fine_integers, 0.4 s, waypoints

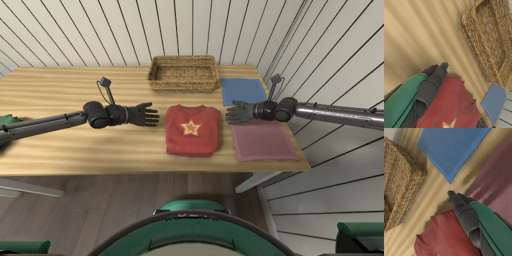R 502 -126 105, 24 95 -19, 51 -29 -81, 30, tips 55 104 74, 27 144 97, 5 153 102, -17 145 97, -40 123 85. L 483 118 113, 26 -95 -17, -52 -29 80, 30, tips 55 -104 74, 27 -144 97, 4 -153 102, -18 -145 97, -40 -123 85. Base. Head 0 49. Camera 124 0 500, 57 0 -82, 0 -100 0
50198,-12603,10532,-17740,-3155,-6175,2953,5536,10395,7426,2701,14371,9704,461,15324,10206,-1738,14457,9738,-3987,12256,8489,48275,11845,11329,17561,-3064,6465,2961,5540,-10389,7421,2710,-14361,9670,450,-15337,10195,-1782,-14513,9714,-3959,-12297,8517,0,0,0,-9,8493

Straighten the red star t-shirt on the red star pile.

50121,-10776,10753,-17614,-3116,-6189,2969,5552,10376,7489,2708,14367,9709,482,15280,10215,-1779,14407,9796,-4020,12286,8497,48395,10447,11337,17581,-3067,6464,2961,5569,-10353,7489,2718,-14374,9655,451,-15334,10201,-1791,-14526,9699,-3954,-12295,8521,1,17,0,-9,8478
